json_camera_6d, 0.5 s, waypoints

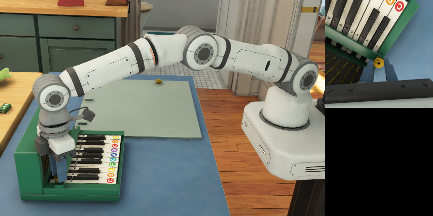R -258 163 963, -4 89 46, 63 38 -68, 24. Camera 1571, 5 -88 -47
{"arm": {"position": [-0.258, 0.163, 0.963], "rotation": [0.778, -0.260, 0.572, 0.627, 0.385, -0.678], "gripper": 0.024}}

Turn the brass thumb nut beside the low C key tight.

{"arm": {"position": [-0.258, 0.166, 0.964], "rotation": [0.779, -0.259, 0.571, 0.625, 0.385, -0.679], "gripper": 0.039}}
